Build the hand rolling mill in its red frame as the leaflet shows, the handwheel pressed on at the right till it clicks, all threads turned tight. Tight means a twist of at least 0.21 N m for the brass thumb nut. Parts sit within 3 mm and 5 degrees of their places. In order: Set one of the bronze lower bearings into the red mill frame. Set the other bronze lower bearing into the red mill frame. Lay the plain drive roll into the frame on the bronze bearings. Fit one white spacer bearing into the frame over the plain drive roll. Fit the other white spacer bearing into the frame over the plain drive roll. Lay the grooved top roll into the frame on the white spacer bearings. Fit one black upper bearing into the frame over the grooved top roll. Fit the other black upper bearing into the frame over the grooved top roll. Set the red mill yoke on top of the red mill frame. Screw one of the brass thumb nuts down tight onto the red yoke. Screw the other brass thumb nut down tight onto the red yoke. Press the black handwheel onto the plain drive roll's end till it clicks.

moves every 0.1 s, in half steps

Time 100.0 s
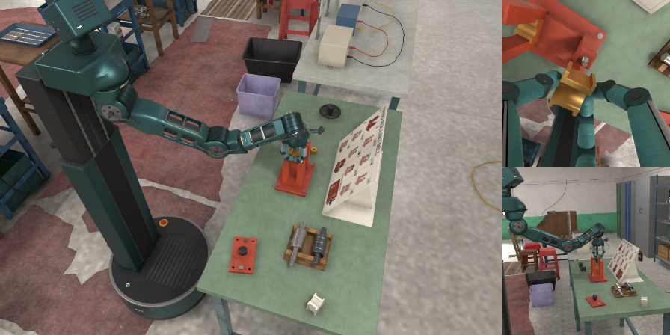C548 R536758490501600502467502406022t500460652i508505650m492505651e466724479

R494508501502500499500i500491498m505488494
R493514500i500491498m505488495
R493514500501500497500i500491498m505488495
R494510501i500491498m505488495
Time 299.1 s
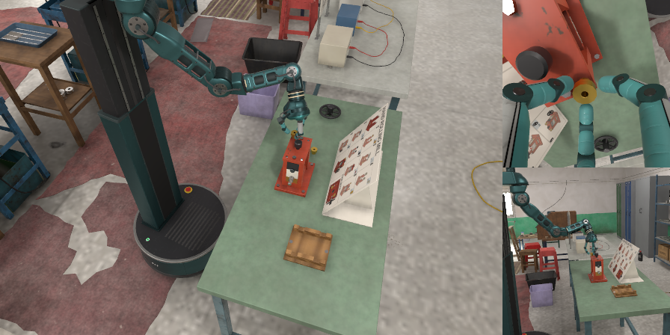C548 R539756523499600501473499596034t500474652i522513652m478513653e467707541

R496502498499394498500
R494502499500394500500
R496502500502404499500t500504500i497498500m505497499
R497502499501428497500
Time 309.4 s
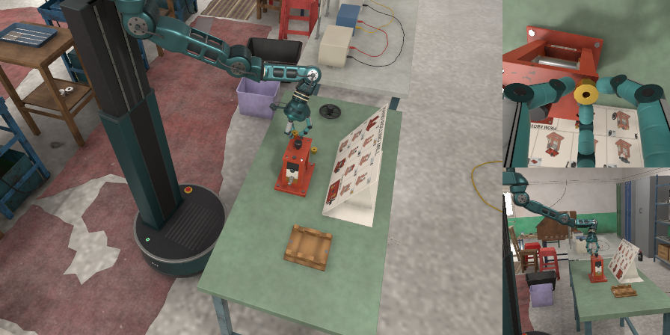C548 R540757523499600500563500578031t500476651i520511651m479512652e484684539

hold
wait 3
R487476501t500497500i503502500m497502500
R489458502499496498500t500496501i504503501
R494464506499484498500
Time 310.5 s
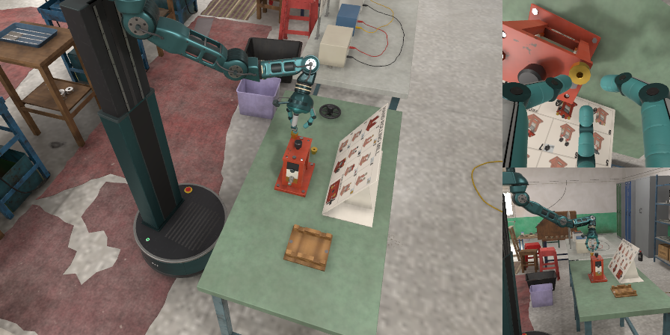C548 R542750525500600500542500591040t500472652i524514652m475514652e482689542

R522498524500438500500
R522500524499438498500
R524502523501436497500
R526502524501436497500
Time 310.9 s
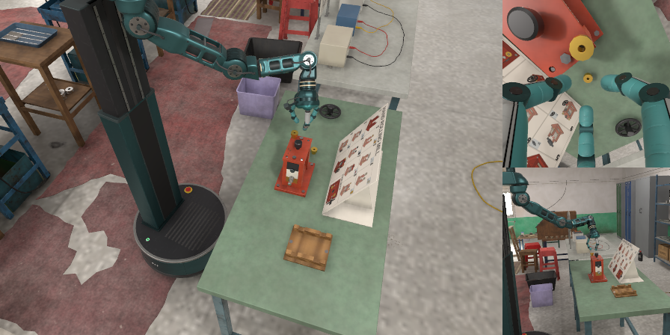C548 R549750531499600500491500600040t500472652i524514652m475514652e480691545

R526502524501436497500
R526504524499436498500
R525504522500436500500
R525504525502436499500
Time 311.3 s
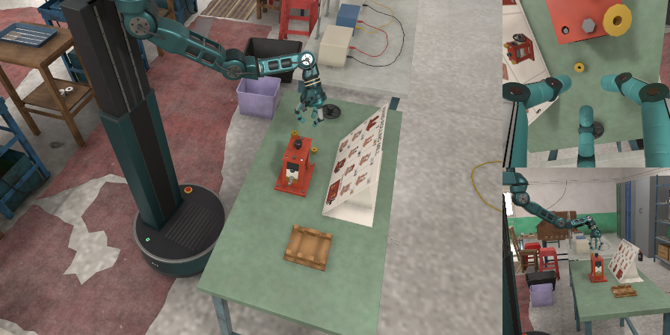C548 R556751535499600500451500587040t500472652i524514652m475514652e479692546

R524504523501438497500
R521506522501442497500
R519506519502448499500
R514506515502456499500
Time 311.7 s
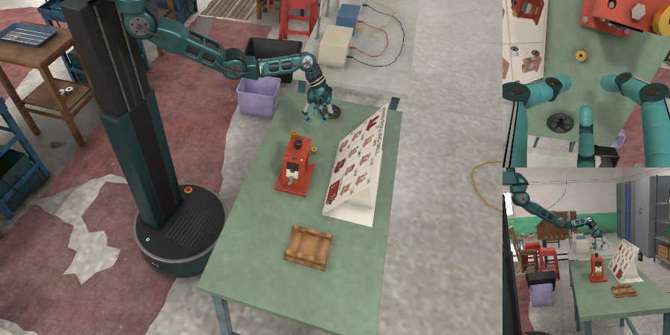C548 R562753541499600500415499553040t500472652i524514652m475514652e480691546

R509506511501464497500
R504506507501474497500
R499506506500482500500
hold
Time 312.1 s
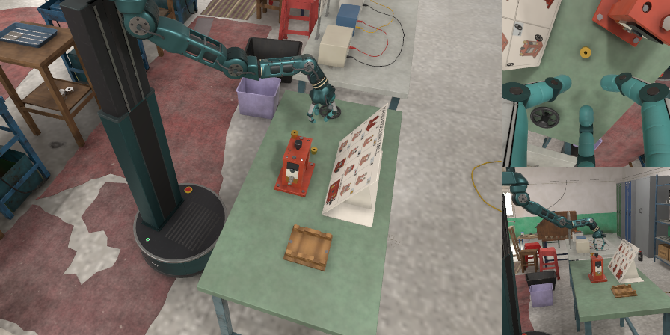C548 R565754542500600500407500536040t500472652i524514652m475514652e481689545

hold
R493498500501500497500
hold
hold
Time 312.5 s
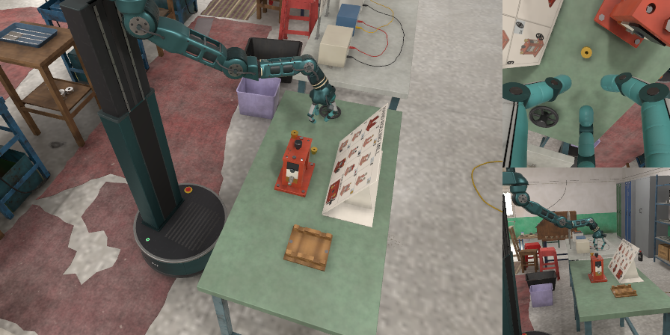C548 R565755542500600500406500533040t500472652i524514652m475514652e481690545

R491500501500500500500
R491506501e514486496
R491516501e514498496
R491528501e513512494
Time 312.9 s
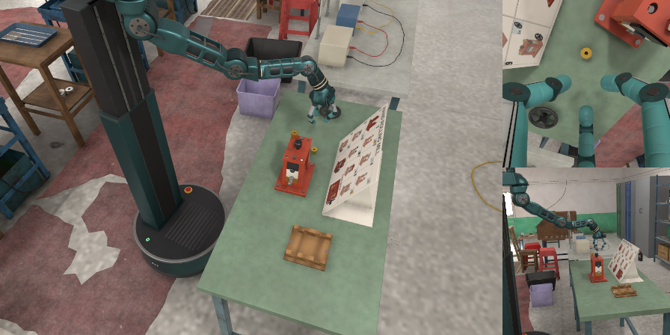C548 R565756542500600500406500533040t500472652i524514652m475514652e481691545

R491540501e514518496
R493550500e516516495
R493548500e516516495
R491538501e514520496
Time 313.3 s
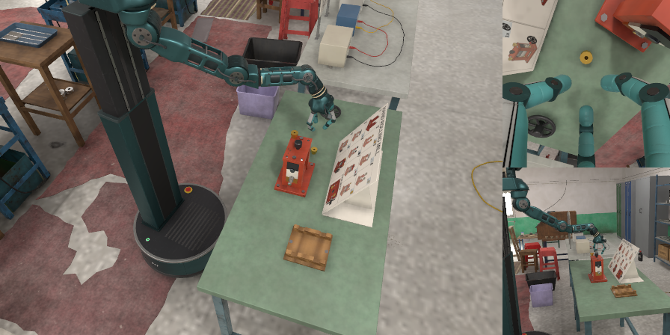C548 R565767542500600500406500533040t500472652i524514652m475514652e481699545

R491534501e511520495
R491534501e511520495
R491538501e511520495
R491536501e511522495
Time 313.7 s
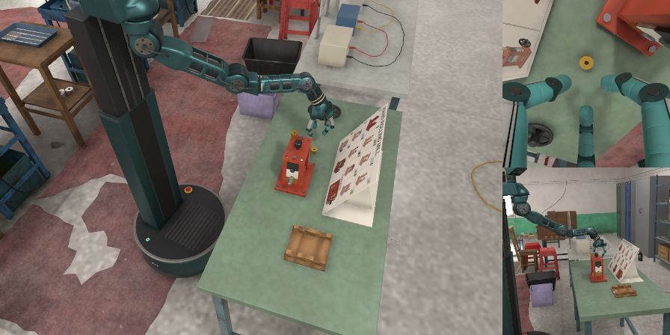C548 R565775542500600500406500533040t500472652i524514652m475514652e481707545

R491538501e511522495
R491538501e511522495
R491538501e511520495
R493534500e511520495
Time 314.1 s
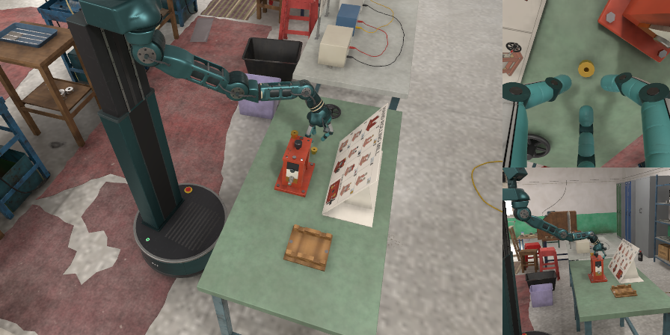C548 R565782543500600500406500533040t500472652i524514652m475514652e481716545

R493536500e511522495
R491538501e511526495
R491540501e511526495
R491534501e510528496
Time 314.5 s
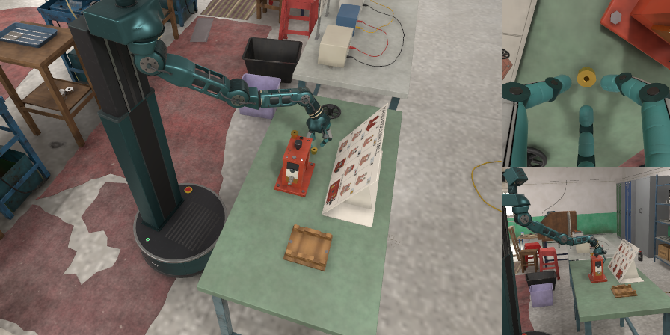C548 R565792543500600500406500533040t500472652i524514652m475514652e481724545

R491522501e509524495
R493510500e509506495
R493502500
hold
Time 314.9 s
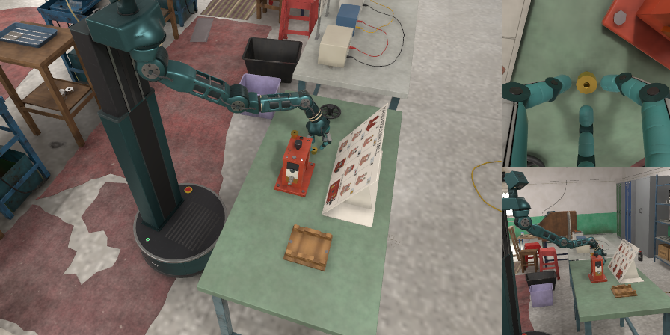C548 R565795542500600500406500533040t500472652i524514652m475514652e481730545

hold
hold
R489512502
R489526502
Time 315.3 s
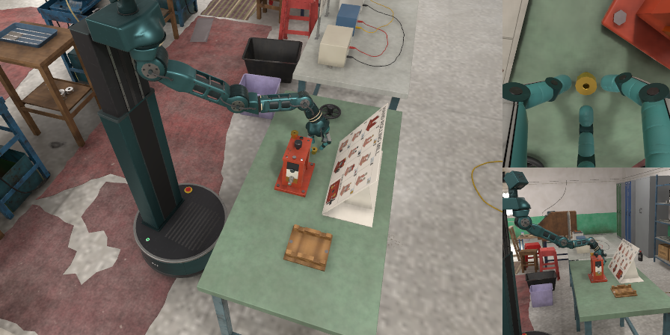C548 R565797543500600500406500533040t500472652i524514652m475514652e481730545

R489530502
R491524501
R491514501
hold
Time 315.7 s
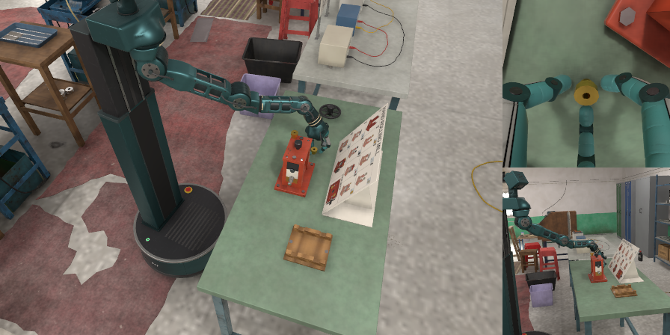C548 R565802543500600500406500533040t500472652i524514652m475514652e483727545

hold
Rt500502500i498499500m502499500
Rt500504500i496498500m504498500
Rt500504500
Rt500504500i496498500m504498500
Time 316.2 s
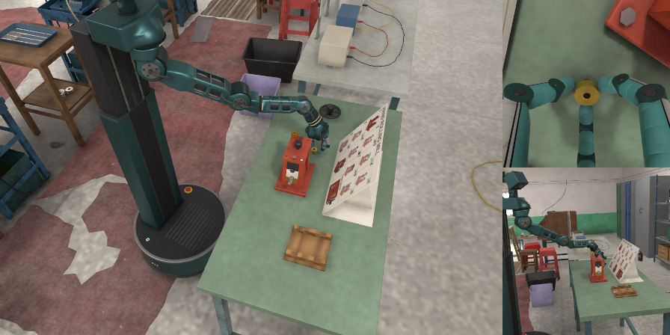C548 R565802543500600500406500533033t500475652i521512652m479512652e483727545

Rt500504500i496498500m504498500
Rt500504500i496498500m504498500
Rt500504500i496498500m504498500
Rt500499500i501500500m504498500
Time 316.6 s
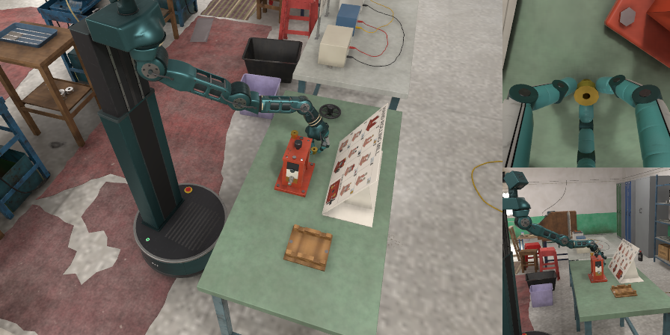C548 R565802543500600500406500533026t500479652i519511653m481511652e483727545

Rt500504498i494497497m505497497
Rt500509496i488493494m511494494
hold
R488496500
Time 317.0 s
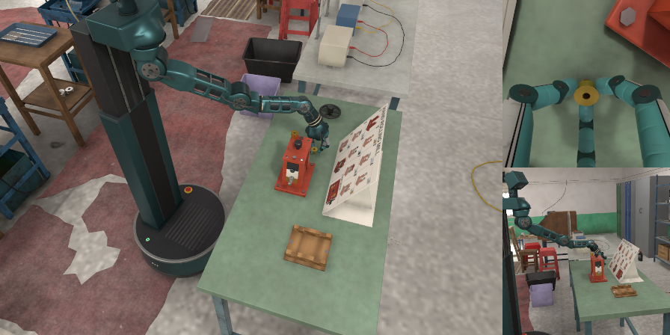C548 R565802543500600500406500533024t500480652i518510652m483510652e483727545

hold
hold
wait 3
R487494498
hold
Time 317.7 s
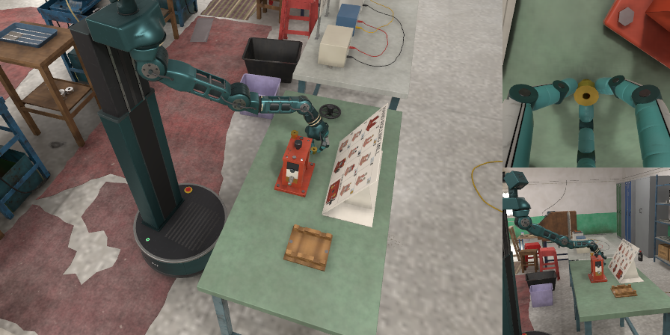C548 R565801543500600500406500533024t500480652i518510652m483510652e482728545

hold
hold
hold
R491486501e512470497
R491470501e512452497
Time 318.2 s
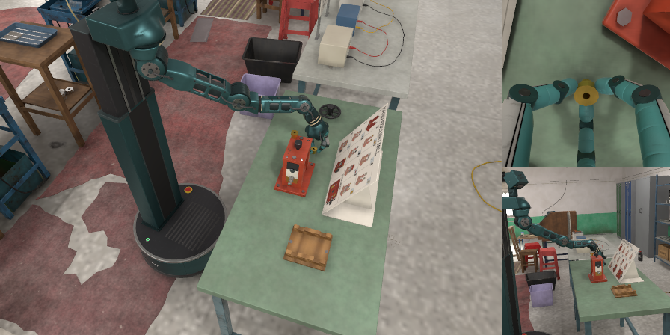C548 R565800543500600500406500533024t500480652i518510652m483510652e482728545

R489452502e510444496
R487446501t500509496i488492494e507444496
R488448500t500510496i487491493m512493494e507442496
R488456500t500511495i485490492m513492493e511436495
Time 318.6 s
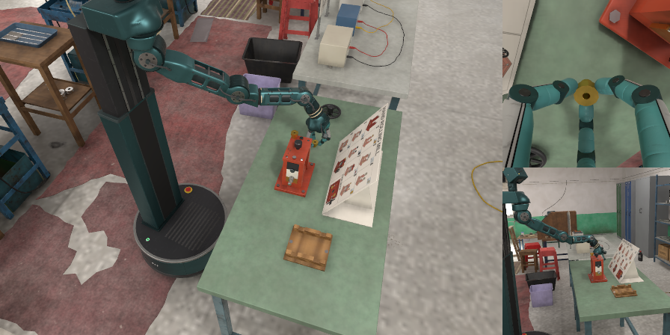C548 R565789543500600500406500533023t500480652i518510652m483510652e482719545

R490472499t500512495i485490492m514492493e514446496
R490488499i485490492
Ri485490492
hold
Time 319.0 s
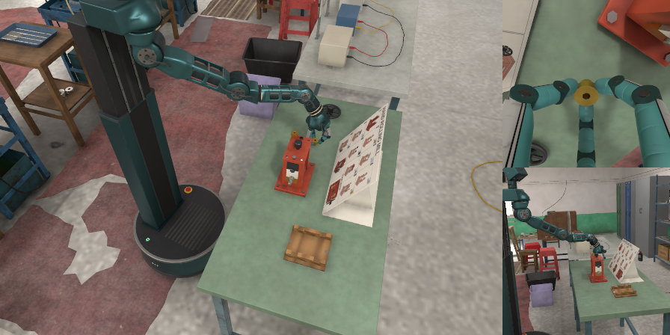C548 R565788543500600500406500533023t500480652i518510652m483510652e482715545

hold
hold
R490474499500504500500
R491448496500508500500
R485424488500512500500i485490492
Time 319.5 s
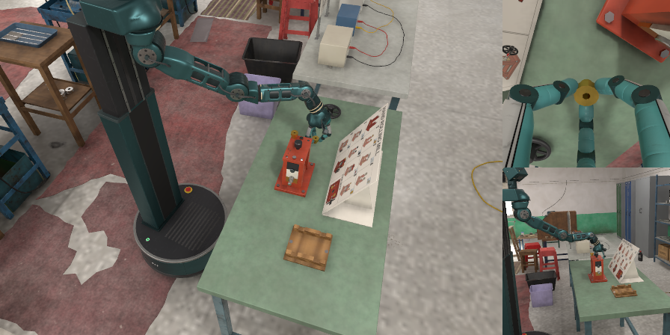C548 R565782542500600500407500536023t500480652i518510652m483510652e481717545

R481412477500518500500i485490492
R478406460500520500500i485490492
R474406446498520501500i485490492
R468416433498522501500i485490492
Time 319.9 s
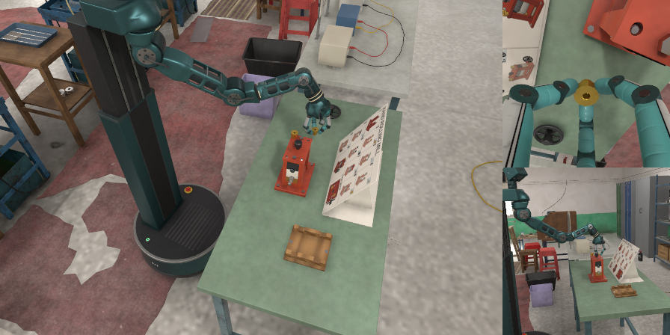C548 R561763534501600500412501548023t500480652i518510652m483510652e479720542

R464428423498522501500i485490492
R461440414499522503500i485490492
R457450407499520503500i485490492
R456462402498520501500i485490492
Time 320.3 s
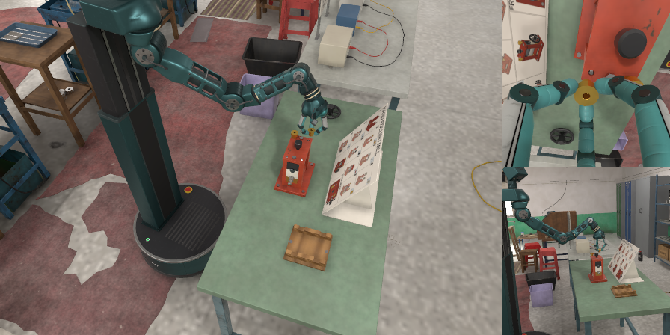C548 R554750517500600500421500561023t500480652i518510652m483510652e478720534

R455476401498522501500i485490492
R456494405500520500500i485490492
R460510416500518500500i485490492
R470522441498514501500i485490492
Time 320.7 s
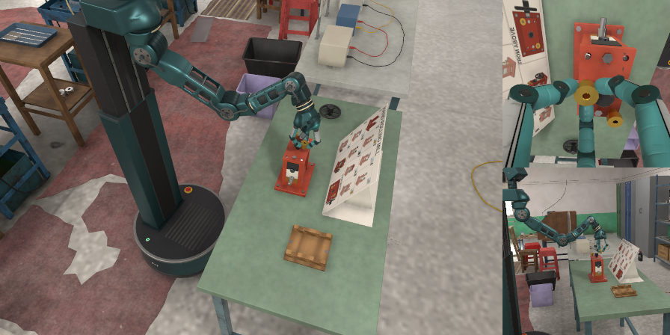C548 R546747499501600500430501571023t500480652i518510652m483510652e475723524

R483528468498510501500i485490492
R491520489i485489492
Ri485489492
Ri485489492
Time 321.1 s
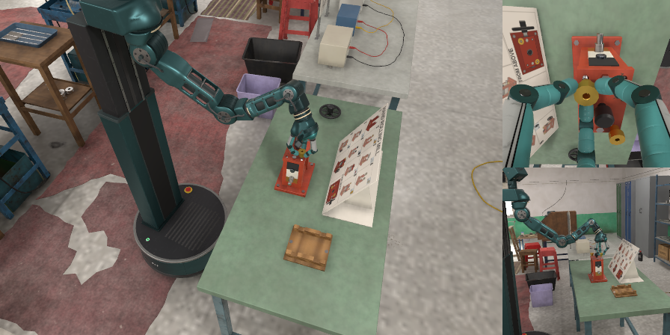C548 R543752492500600499434500575023t500480652i517510652m483510652e473724522

R497500502i485489492
Ri485489492
Ri485489492
R499502503i485489492
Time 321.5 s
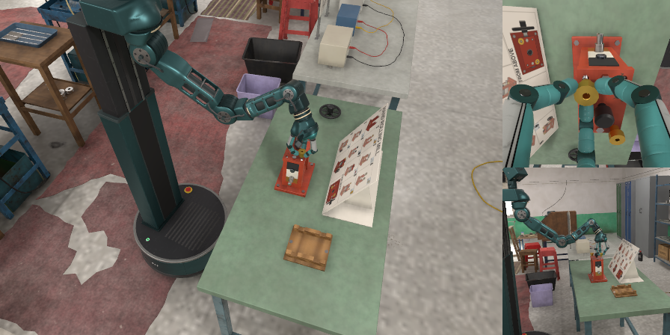C548 R543752492500600499434501575023t500480652i517510652m483510652e473724523

Ri485489492
Ri485489492
R497500502i485489492
Ri485489491
Ri485489491
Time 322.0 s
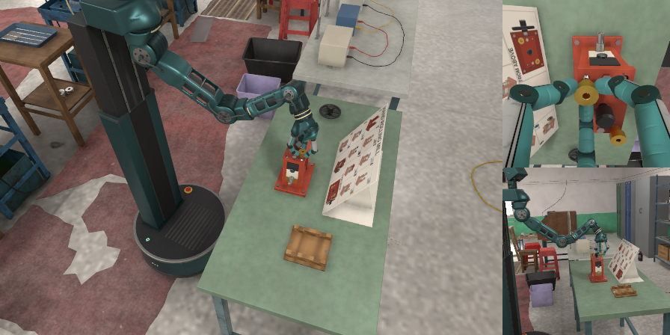C548 R544752492500600499434501575023t500480652i517510652m483510652e473724523

R497504502t500515493i481487488m518490490
R498514501i481487488
R498520501t500516492i481486488m519489489
R497518502i481486488
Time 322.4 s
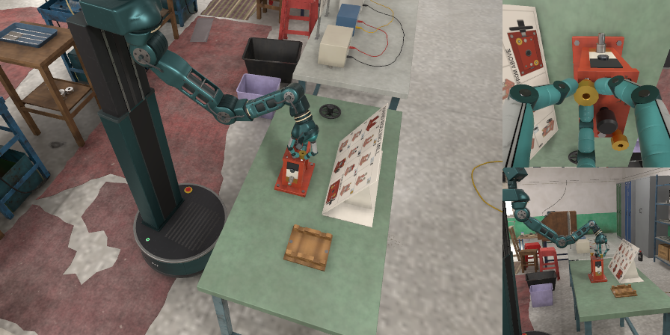C548 R544755492500600499434501575022t500480652i517510652m483510651e473725523

R497514502500510500500i481486488
R497506502500532500500i481486488
R497502502500560500500i481486488
R497504502500586500500i481486488
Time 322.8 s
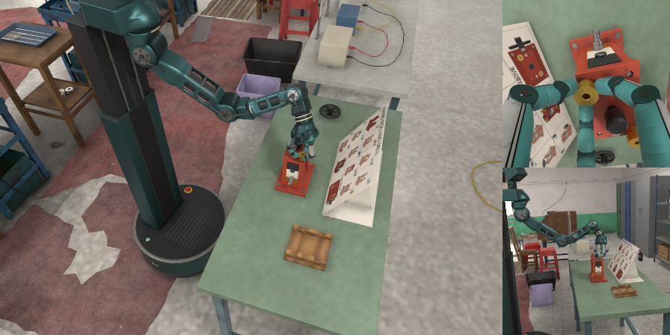C548 R544756492500600500461500592022t500480651i517510652m483510651e474723524

R497502502501602502500i481486488
R495502503499610503500i481486488
R494502501498598501500i481486488
R492502503498572501500i481486488
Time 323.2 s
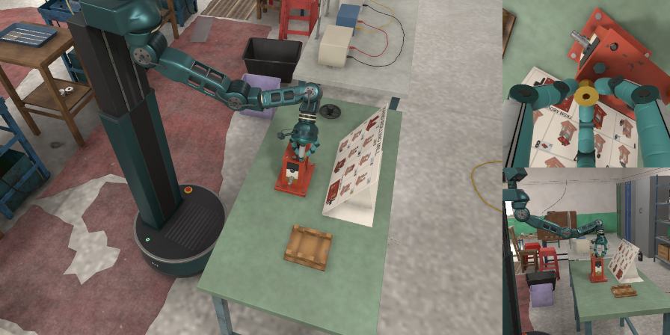C548 R544756492499600500532500595022t500481651i517510652m484510651e483710524

R492498503498544501500i481486488
R492494503500520500500i481486488
R492492503i481486488
Ri481486488
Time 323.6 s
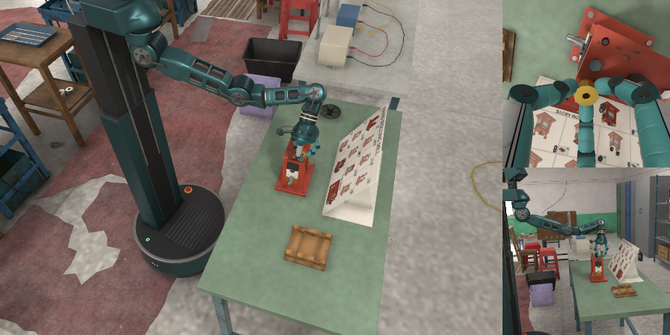C548 R544756492499600500545500589022t500480651i517510652m484510651e486704523

R492492503500500500500i481486488
Ri481486488
Ri481486488
R492494503t500509496i489492494m511494495
R490498504t500501500i499499500m501499500
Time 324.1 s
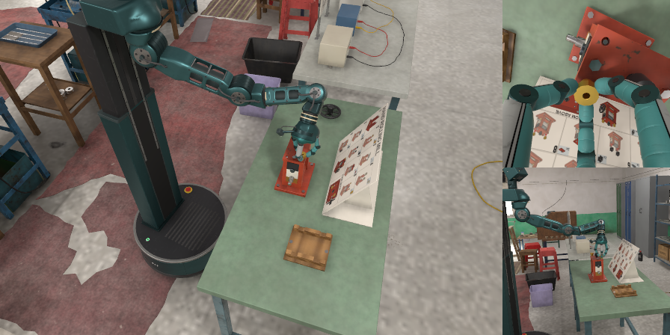C548 R544756492499600500545500589023t500480652i518510652m483510652e486703523

R490498504501488497500t500499500i501500500m499500500
R493498504501466497500t500499500i501501500m499501500
R495498503499438498500t500499499i501501499m498501499
R495500503500408500500t500498499i502501499
